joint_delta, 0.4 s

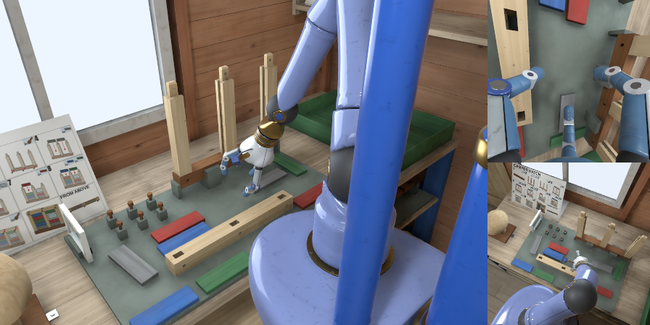R joints 49 32 33 136 -60 -4 57, 461 -57 900, 41 19 -89, 87 -38 32, 78, tips 0 -47 147, 40 24 146, -41 24 146. Torso joints 580. Base. Camera -272 500 1519, 67 -52 -53, -63 -78 -3

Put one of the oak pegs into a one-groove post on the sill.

R438535571478508691485499t500500500i500500500m500500500 B500500500
